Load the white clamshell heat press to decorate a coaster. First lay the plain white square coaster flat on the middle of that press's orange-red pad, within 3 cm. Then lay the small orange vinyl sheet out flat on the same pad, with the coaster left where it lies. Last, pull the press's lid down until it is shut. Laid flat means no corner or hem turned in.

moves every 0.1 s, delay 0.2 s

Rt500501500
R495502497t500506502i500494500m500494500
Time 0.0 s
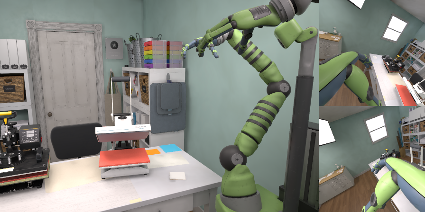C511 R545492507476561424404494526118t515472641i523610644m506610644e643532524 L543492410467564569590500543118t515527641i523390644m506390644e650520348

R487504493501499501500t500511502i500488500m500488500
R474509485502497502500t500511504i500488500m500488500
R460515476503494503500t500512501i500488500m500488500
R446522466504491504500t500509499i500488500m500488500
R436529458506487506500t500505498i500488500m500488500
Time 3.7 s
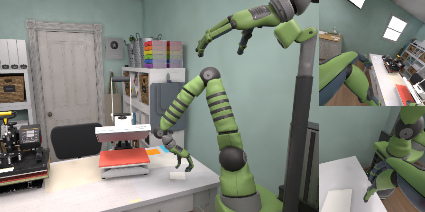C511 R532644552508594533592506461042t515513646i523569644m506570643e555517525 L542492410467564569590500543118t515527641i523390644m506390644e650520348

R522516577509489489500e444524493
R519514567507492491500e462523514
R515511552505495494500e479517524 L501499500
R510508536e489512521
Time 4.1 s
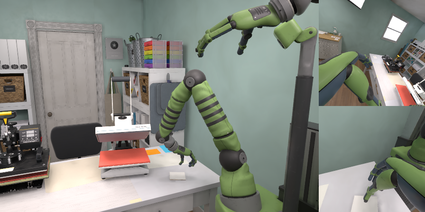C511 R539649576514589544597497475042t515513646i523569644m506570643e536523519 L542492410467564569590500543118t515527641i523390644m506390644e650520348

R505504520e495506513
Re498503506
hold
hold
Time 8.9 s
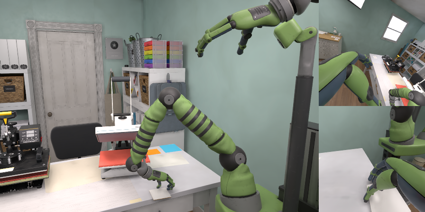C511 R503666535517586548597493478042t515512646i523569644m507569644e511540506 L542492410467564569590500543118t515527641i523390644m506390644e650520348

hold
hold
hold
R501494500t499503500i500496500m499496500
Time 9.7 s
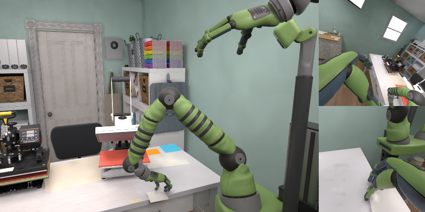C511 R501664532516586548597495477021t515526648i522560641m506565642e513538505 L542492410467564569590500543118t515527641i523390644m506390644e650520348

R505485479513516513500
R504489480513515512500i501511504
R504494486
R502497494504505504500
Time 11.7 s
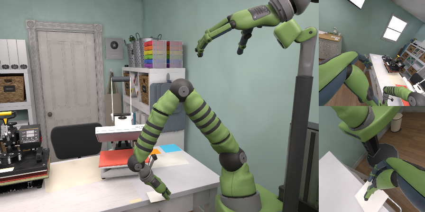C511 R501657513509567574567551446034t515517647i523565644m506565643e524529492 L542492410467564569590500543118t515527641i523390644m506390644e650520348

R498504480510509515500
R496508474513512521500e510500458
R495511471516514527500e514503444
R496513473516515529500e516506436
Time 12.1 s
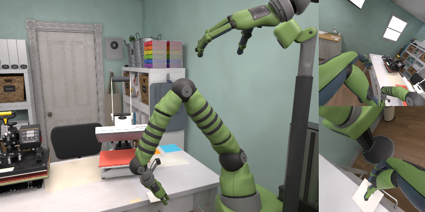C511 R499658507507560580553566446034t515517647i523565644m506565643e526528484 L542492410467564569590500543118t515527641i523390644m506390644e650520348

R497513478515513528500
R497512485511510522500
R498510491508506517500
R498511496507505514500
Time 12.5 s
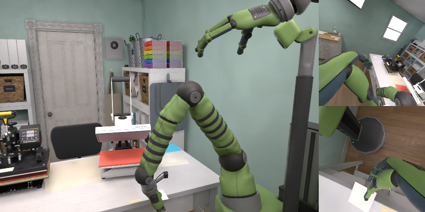C511 R498662500504547588523586454034t515517647i523565644m506565643e530531464 L542492409467564569590500543118t515527641i523390644m506390644e650520348

R499514499506504514500
R500518501506504513500
R500520503505503512500
R500515504504502508500
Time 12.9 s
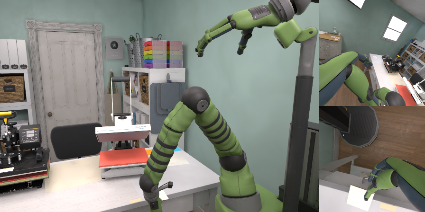C511 R497665499502541591509591459034t515516647i523565644m506565643e533534455 L542492409467564569590500543118t515527641i523390644m506390644e650520348

R500509503
hold
hold
hold
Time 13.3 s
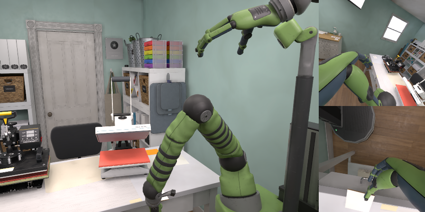C511 R497669499501537593500593463034t515516647i523565644m506565643e533540445 L542492409467564569590500543118t515527641i523390644m506390644e650520348

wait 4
R501499501
hold
hold
R500500509t500505500i500495500m500496500
R498501517
R498501524t500505500i500495500m500495500
R498500526t500501500i500499500m500499500
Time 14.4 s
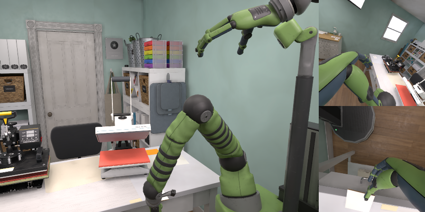C511 R497669500501537593500593463029t515519647i523563644m506563643e533540446 L542492409467564569590500543118t515527641i523390644m506390644e650520348

R500500525t500509500i499495498m500498499
R500500522t500502500i500498500m500498500
R501500516t500507500i500496499m500498500
Rt501516499i499491497m500494498
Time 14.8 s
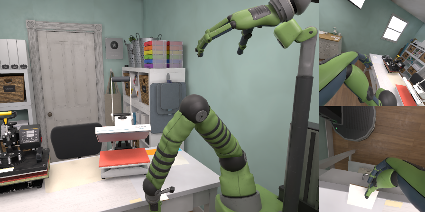C511 R496670508501537593500593463018t515525647i522558643m506560643e530540449 L542492409467564569590500543118t515527641i523390644m506390644e650520348

Rt500498500i500501501m500499501
Rm500501501
Rt500490500i501505502
Rt500496500
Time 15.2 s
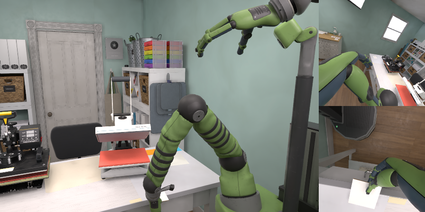C511 R496670511501537593500593463008t515532646i522554642m506556642e529540449 L542492409467564569590500543118t515527641i523390644m506390644e650520348

Rt500504500i500495500m500495500
Rt500505500
Rt500505500i500494500m500495500
Rt500504500i500494500m500495500
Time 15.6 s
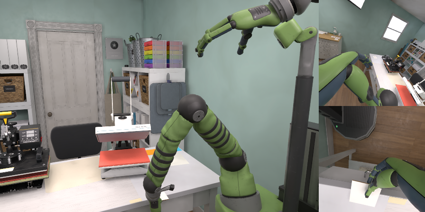C511 R496670511501537593500593463014t515526647i523556644m506555644e529540449 L542492409467564569590500543118t515527641i523390644m506390644e650520348

Rt500504500i500494500m500495500
Rt500503499i500494499m500495500
Rt500498500i500499500m500495500
Rt501512500i498493497m500497498
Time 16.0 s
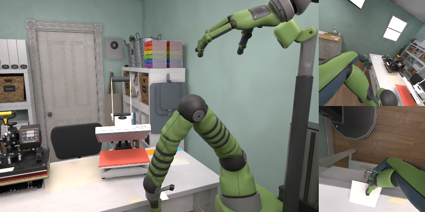C511 R496670511501537593500593463004t515530647i523549644m506549644e529540449 L542492409467564569590500543118t515527641i523390644m506390644e650520348

Rt502527497i496485492m500494495
Rt503540493i495479488m500491493
R500494501t503537493
R500486501t503537493i495478488m499488494
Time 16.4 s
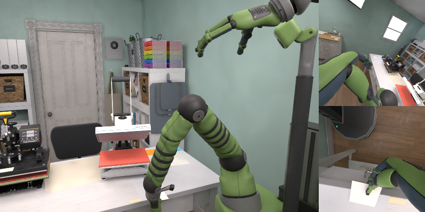C511 R496670511501537593500593463001t515532647i523547644m506548643e529540449 L542492409467564569590500543118t515527641i523390644m506390644e650520348

R497473503
R492459506
R488455509e522470528
R485459511500499500500e517476525
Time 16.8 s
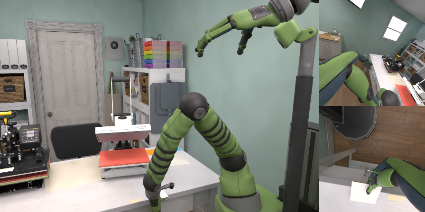C511 R496665511501537593500593463000t514533646i523546644m506549644e533535453 L542492409467564569590500543118t515527641i523390644m506390644e650520348

R484468512
R482474513
R480477515501499500500t505537493i495480489
R479479516
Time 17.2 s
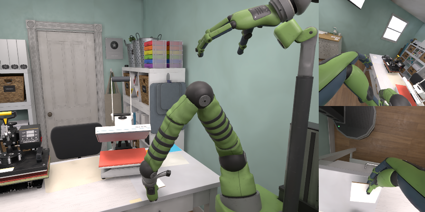C511 R491653514500538593500593462000t514533646i523546644m506549644e537528461 L542492409467564569590500543118t515527641i523390644m506390644e650520348

R478480517500498500500
R478482517
R474482521500498500500t506536493i496478488m499486492
R466481527501498501500
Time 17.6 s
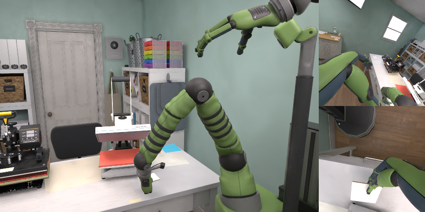C511 R484646519499538593501593462000t513533647i521547644m506549644e537526468 L542492409467564569590500543118t515527641i523390644m506390644e650520348

R460480532501497501500
R459481534i494480489
R464485531500498500500
R472489525
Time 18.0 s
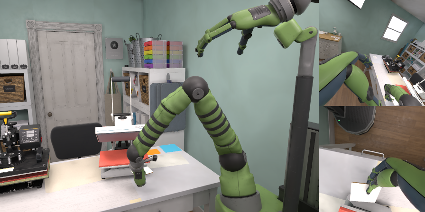C511 R473640527497538593501593462000t514533647i524546644m507549644e533526475 L542492409467564569590500543118t515527641i523390644m506390644e650520348

R476492522500498500500e487506510
R476493523
R476494525
R478495523500498500500t507536493
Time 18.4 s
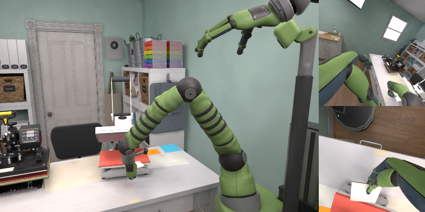C511 R463637536495538593502593462000t514533647i522546644m507549644e528527479 L542492410467564569590500543118t515527641i523390644m506390644e650520348

R480497524
R480499528500498501500
R480501531
R482502530
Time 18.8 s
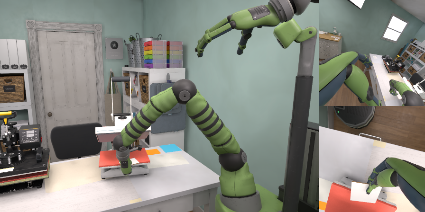C511 R456636543494538592503593462000t514533647i522546644m507549644e524530484 L542492410467564569590500543118t515527641i523390644m506390644e650520348

R487502523
R493501514
hold
hold
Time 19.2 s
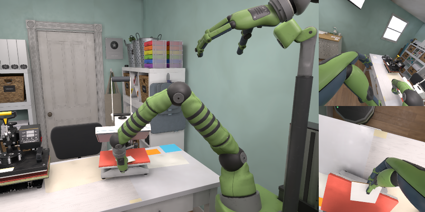C511 R450637552493538592502593462000t514533647i522546644m507549644e520532488 L542492410467564569590500543118t515527641i523390644m506390644e650520348

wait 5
R502498500
hold
hold
R501499500
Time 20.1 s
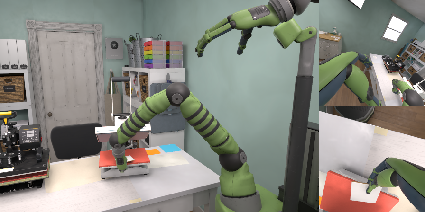C511 R450637553493538592502593463000t514533647i522546644m507549644e519532488 L542492410467564569590500543118t515527641i523390644m506390644e650520348

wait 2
R500503504500502500500
R498507508500504500500t508537492i495480489m499485491
R498511510500504500500
R497512509500504500500i494481490m498485491
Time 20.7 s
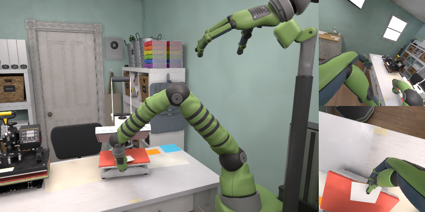C511 R450637554494538593502593462000t515533647i524546644m507549644e518533488 L542492410467564569590500543118t515527641i523390644m506390644e650520348

R499512506i492483491
R500510504
hold
R501503501t505536493i493479488m499486492
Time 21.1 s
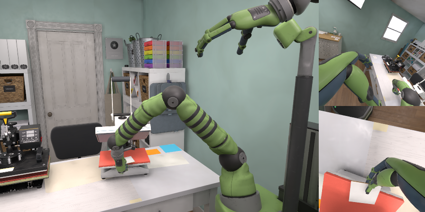C511 R449641556498538593501593462000t517533646i525547644m506548644e515537488 L542492410467564569590500543118t515527641i523390644m506390644e650520348

hold
hold
Rt503519498i497489495m501493496
Rt501500500i499500500m501500500
Rt500499500i500501500m500501500
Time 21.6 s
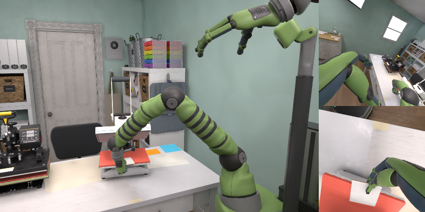C511 R449642556498537593501593463000t516533646i524547644m505548644e514537488 L542492410467564569590500543118t515527641i523390644m506390644e650520348

Rt500499500i500502500m500502500
Rt500499500i500502499m500502499
Rt500498500i500503499m500503499
Rt500492500i499510499m500508500
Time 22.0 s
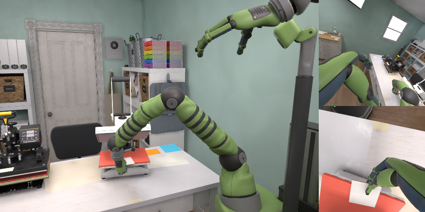C511 R449642556498537593501593463005t516530646i524550644m505550644e514537488 L542492410467564569590500543118t515527641i523390644m506390644e650520348

Rt499484500i499514500m500513501
Rt499479499i499516500m500516500
Rt499487499i500512500m501512500
Rt500495500
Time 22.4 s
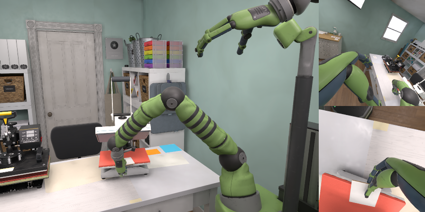C511 R449642556498538593501593462033t515516646i523564644m505564644e514537488 L542492410467564569590500543118t515527641i523390644m506390644e650520348

hold
R502499496499499500500
R504500489497498500500
R507501480496497499500
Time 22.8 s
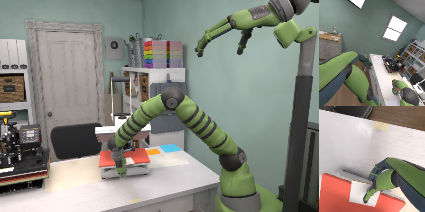C511 R449642556498538593501593462044t515511646i524571644m506570644e514537488 L542492410467564569590500543118t515527641i523390644m506390644e650520348

R509502473494496499500e512490497
R510504472493495499500
R509507476492494500500
R507510484493495500500
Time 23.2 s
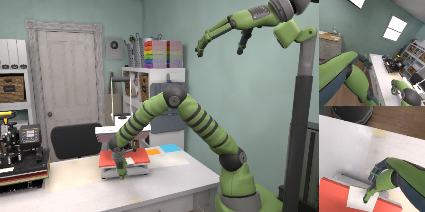C511 R451643549494543590503590457045t515511646i524571644m506570644e518534488 L542492410467564569590500543118t515527641i523390644m506390644e650520348

R504511494494495500500
R501509504495497500500
R499505512
R498501518
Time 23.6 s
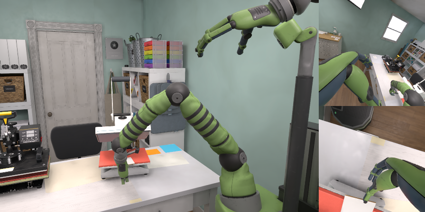C511 R452647545489549587506587451045t515511646i524571644m506570644e519533491 L542492410467564569590500543118t515527641i523390644m506390644e650520348

R497498521
R496497522
R496496524
R495496525
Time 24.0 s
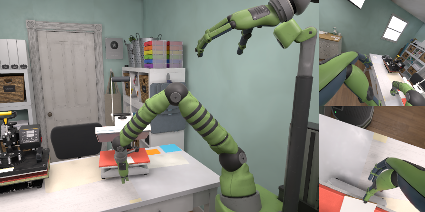C511 R451647551489550586506586450045t515511646i524571644m506570644e518533495 L542492410467564569590500543118t515527641i523390644m506390644e650520348

R495497526
R495498526
R496499527t499501500
R496499526
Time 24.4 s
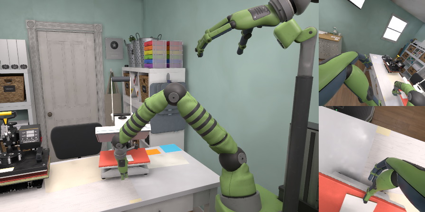C511 R449647559489550586506586450045t515510646i524571644m506570644e517534500 L542492410467564569590500543118t515527641i523390644m506390644e650520348

R496499524
R497499519
R498500512
hold
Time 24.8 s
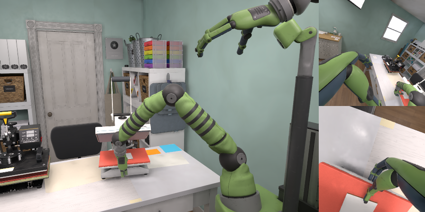C511 R447647566489550586506586450044t514511646i524571644m506570644e516536504 L542492410467564569590500543118t515527641i523390644m506390644e650520348

hold
Rt501501500
hold
R502499499t501498499i500503500m500504500
R503497492t500491498i500509500m500509500
R506494481t500484497i500514500m500514500
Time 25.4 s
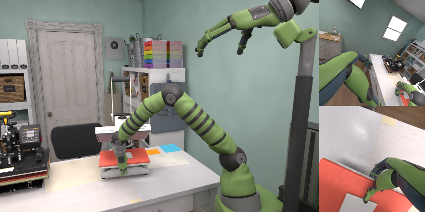C511 R447647567489550586506587450045t515510646i524571644m506570644e515536505 L542492410467564569590500543118t515527641i523390644m506390644e650520348

R510490465t500478496i500516500m500516500
R515487454t500481499i500517500m500517500e517484475
R525483456t500483499i500517500m500517500
R536478468t500492500i499512500m500513500
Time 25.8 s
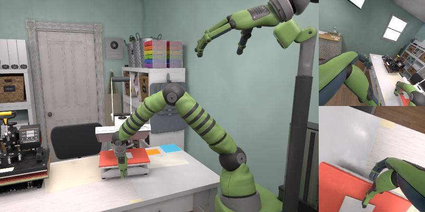C511 R448645561489550586506586450080t515493644i524588644m506588644e518533501 L542492410467564569590500543118t515527641i523390644m506390644e650520348

R552471488t500492498
R563465505i500502500
R564466515
R558471519t500499500
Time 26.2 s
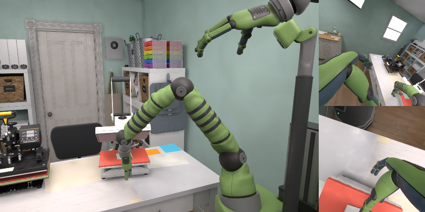C511 R460638552489550586506587450107t515480643i523602644m506603644e532523500 L542492410467564569590500543118t515527641i523390644m506390644e650520348

R552475520
R545478520
R537483519
R530487518
